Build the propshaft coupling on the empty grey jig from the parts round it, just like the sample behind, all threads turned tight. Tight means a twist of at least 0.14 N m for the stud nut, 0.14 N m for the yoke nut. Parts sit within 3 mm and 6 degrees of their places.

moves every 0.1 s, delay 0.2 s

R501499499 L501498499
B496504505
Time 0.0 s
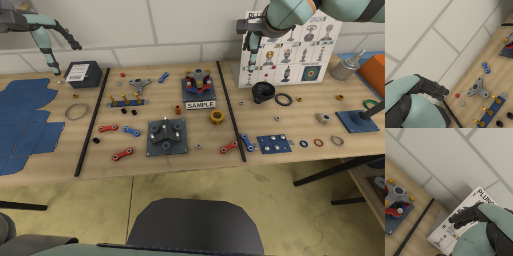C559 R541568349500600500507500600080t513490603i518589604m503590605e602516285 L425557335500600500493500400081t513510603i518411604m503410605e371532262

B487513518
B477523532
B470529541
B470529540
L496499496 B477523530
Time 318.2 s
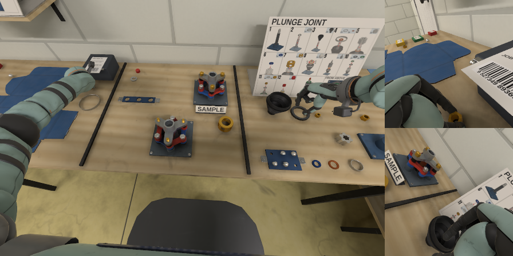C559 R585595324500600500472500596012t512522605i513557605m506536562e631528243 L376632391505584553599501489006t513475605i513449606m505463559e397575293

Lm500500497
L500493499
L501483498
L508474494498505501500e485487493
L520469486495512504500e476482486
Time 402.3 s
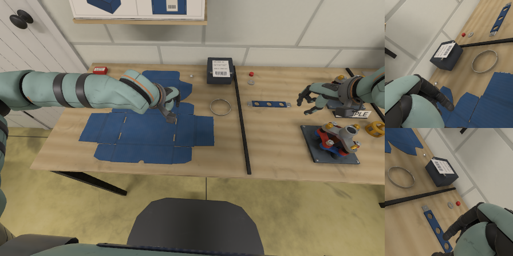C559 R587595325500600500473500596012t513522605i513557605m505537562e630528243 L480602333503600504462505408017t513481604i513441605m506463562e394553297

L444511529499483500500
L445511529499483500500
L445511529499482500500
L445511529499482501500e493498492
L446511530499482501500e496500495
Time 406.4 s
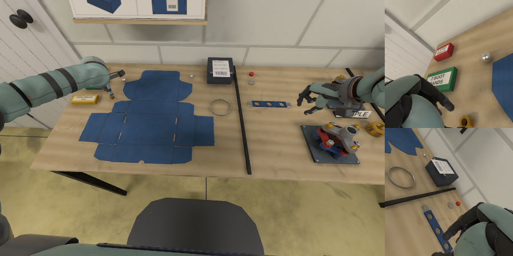C559 R587595325500600500473500596012t513522605i513557605m505537562e631528242 L407627375500600501569500428017t513481604i513441605m506463562e391561293

L500510499
L500505498
hold
hold
hold
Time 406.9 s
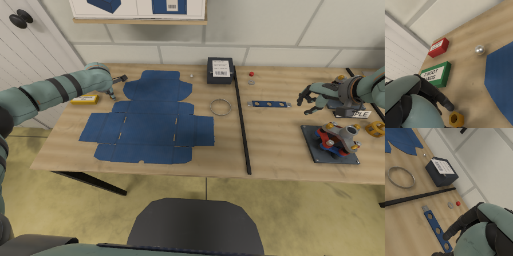C559 R587595325500600500473500596012t513522605i513557605m505537562e631528242 L407632375500600500569500428017t513481604i513441605m506463562e392564293

Lt500496500i500504500
hold
Li500504500
Lt500497500i500504500
Lt500497500i500504500
Li500504500
Lt499497500i500505500
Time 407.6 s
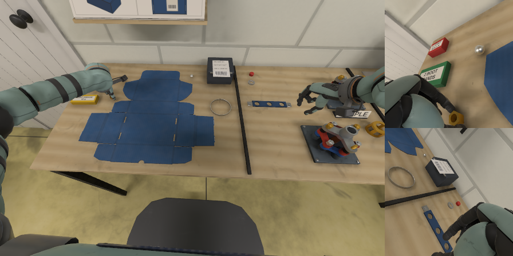C559 R587595325500600500473500596012t513522605i513557605m505537562e631528242 L407632375500600500569500428010t513477604i513446605m506463562e392564293

Lt500499500i500501500
Lt500497500i500503499
Lt501494499i501506498m500500497
hold
Lt501493498i501507498
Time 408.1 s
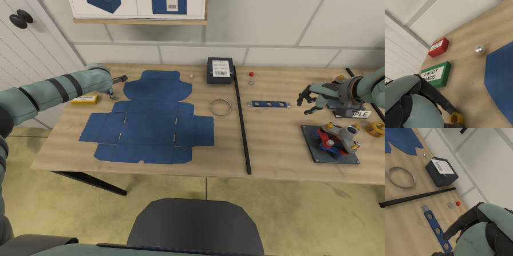C559 R587595325500600500473500596012t513522605i513557605m505537562e631528242 L407632375500600500569500428007t513475604i513449605m506463561e392564293

Lm500500497
hold
Lm500500497
L500495499
L500488499e500492502
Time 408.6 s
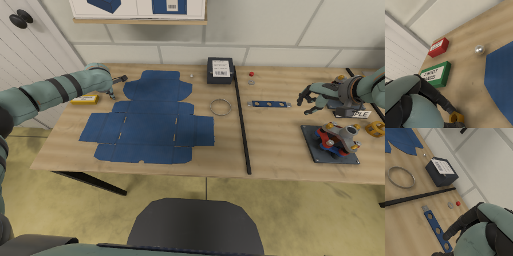C559 R587595325500600500473500596012t513522605i513557605m505537562e631528242 L407632375500600500569500428006t513475604i513449605m506463557e392564293

L499480499m500500498
L500474499
L500475499
L500480499499500500500
L499488499
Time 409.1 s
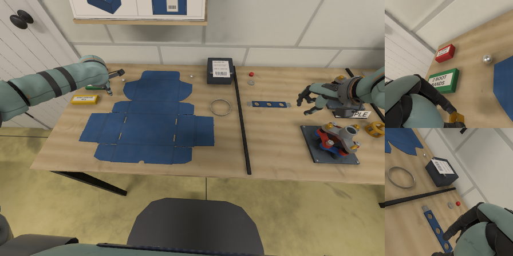C559 R587595325500600500473500596012t513522605i513557605m505537562e631528243 L407623375500600501569500428006t513475604i513449605m506463554e390558293

L500495499
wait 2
L500498499
B500498500
B499491500
B497482500
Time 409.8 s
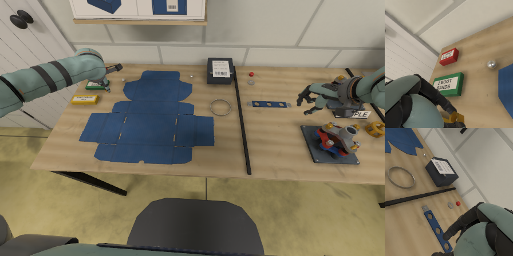C559 R587595325500600500473500596012t513522605i513557605m505537562e631528243 L407620375500600500569500428006t513475604i513449605m506463554e390557293

B495472500
B494463500
B492455501
B491449501
B490443501
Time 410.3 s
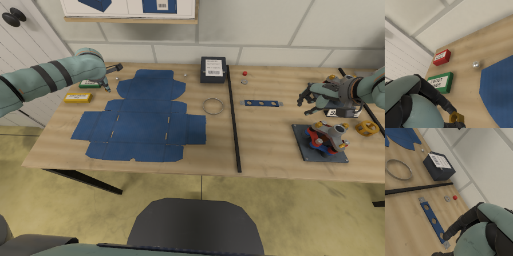C559 R588595324500600500473500596012t513522605i513557605m505537562e634528241 L407620375500600500569500428006t513475604i513449605m506463554e394557292

B490438500
B489435500
B489434501
B489433501
B489434500
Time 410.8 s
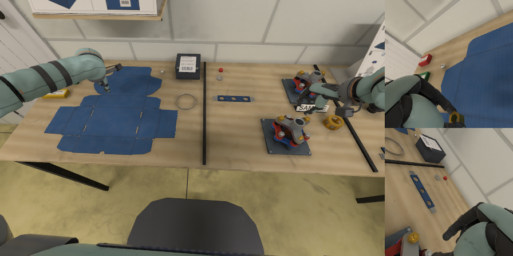C559 R587595325500600500473500596012t513522605i513557605m505537562e635528242 L407620375500600500569500428006t513475604i513449605m506463554e394557292

B489436500
B490440501
B491445501
B492452500
B493459500
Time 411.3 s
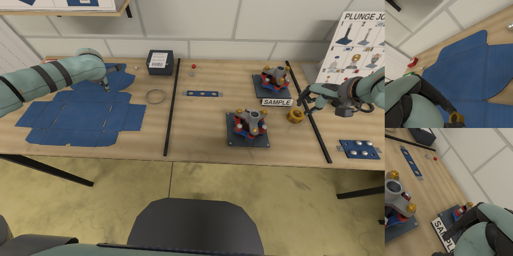C559 R587595325500600500473500596012t513522605i513557605m505537562e633528242 L406620375500600500569500428006t513475604i513449605m506463554e392557292

B494467500
B496476501
B498485501
hold
hold
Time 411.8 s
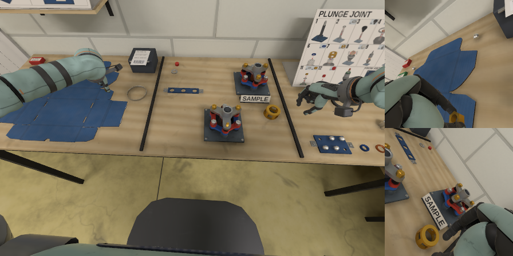C559 R586595325500600500473500596012t513522605i513557605m505537562e630528243 L406620375500600500569500428006t513475604i513449605m506463554e389557293

hold
hold
hold
hold
hold
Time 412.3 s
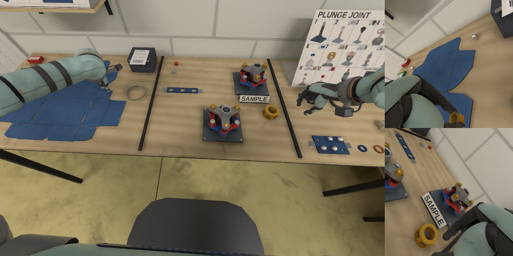C559 R587595325500600500473500596012t513522605i513557605m505537562e631528242 L407620375500600500569500428006t513475604i513449605m506463554e390557293

hold
hold
L506492496500503500500
L516486492500508500500
L529486486500514500500
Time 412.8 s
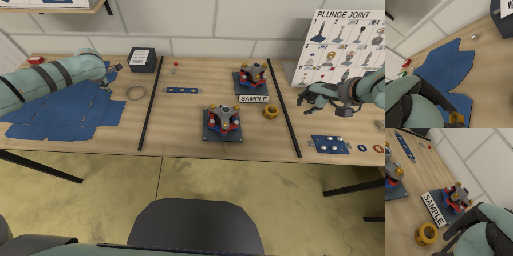C559 R587595325500600500473500596012t513522605i513557605m505537562e631528242 L407620375500600500569500428006t513475604i513449605m506463554e389556292

L541489481500520500500
L550492478500524500500
L553494477500526499500
L555495476499526499500
L555495476499526500500e506500506
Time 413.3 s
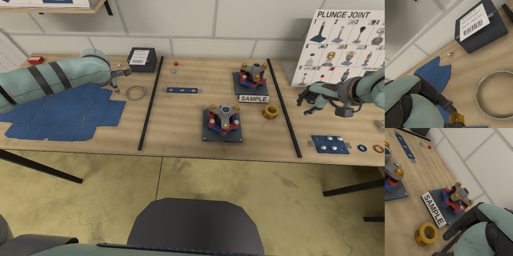C559 R587595325500600500473500596012t513522605i513557605m505537562e631528243 L427614366499600500541500409006t513475604i513449605m506463554e387554290

L555494476500527500500e508500508
L555494476500527499500
L556494476499527499500
L555494476499527499500
L555494476500527499500
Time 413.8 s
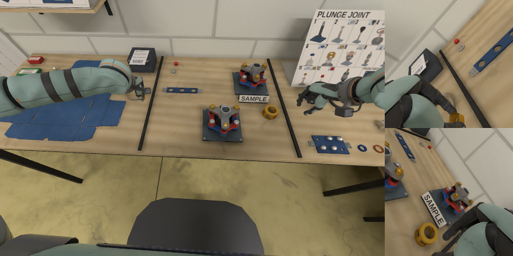C559 R587595325500600500473500596012t513522605i513557605m505537562e631528243 L457612353499600500492500400006t513475604i513449605m506463554e391555295

L555494476500527499500
L555494476500526499500
L555494476500526499500
L554494475499527499500
L554494476500527500500e534500517
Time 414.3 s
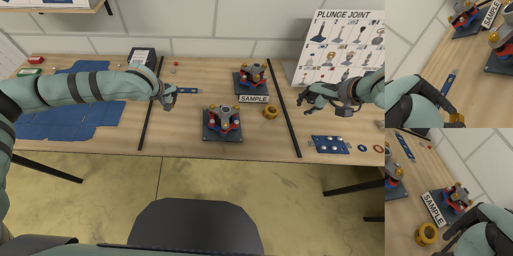C559 R587595325500600500473500596012t513522605i513557605m505537562e631528243 L487610340500600500445500417006t513475604i513449605m506463554e404559303

L554494476500526500500
L553494476500526499500
L548495478500524499500
L541495481500520499500
L530496486500515499500
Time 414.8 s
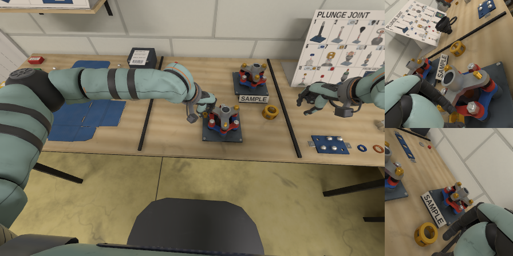C559 R587596325500600500473500596012t513522605i513557605m505537562e630528243 L517607327500600500411500453006t513475604i513449605m506463554e424559311

L519497491500510499500
L509497495500505499500
hold
hold
hold
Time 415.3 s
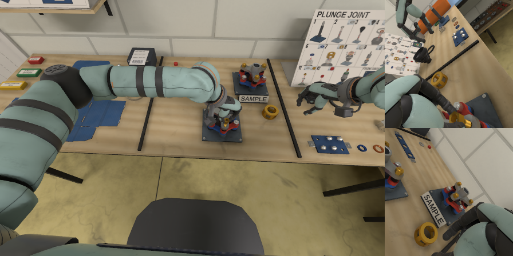C559 R587596325500600500473500596012t513522605i513557605m505537562e630528243 L529606322500600500404500473006t513475604i513449605m506463554e433559312

hold
hold
L498498500
hold
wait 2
L499501499
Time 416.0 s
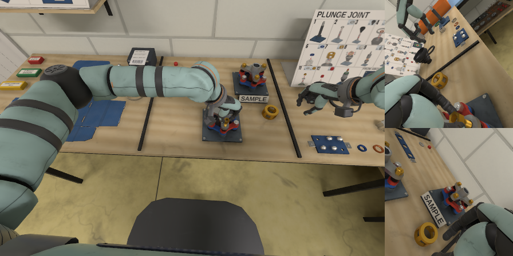C559 R587595325500600500473500596012t513522605i513557605m505537562e630528243 L529606322500600500404500473006t513475604i513449605m506463554e432559312

L499504499
L499506499500500501500
L499507499
L499507499
L499507499
hold
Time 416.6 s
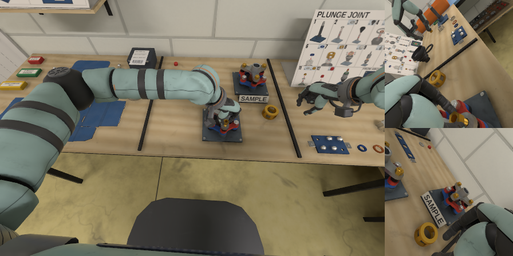C559 R587596325500600500473500596012t513522605i513557605m505537562e630528243 L529610322499600500404499473006t513475604i513449605m506463554e433561312

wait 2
L499500499t501497499i501503499
Lt500501500i500501500
L498501499i500499500
L498501500t500502500i500498500
L496500508t500502500i500498500
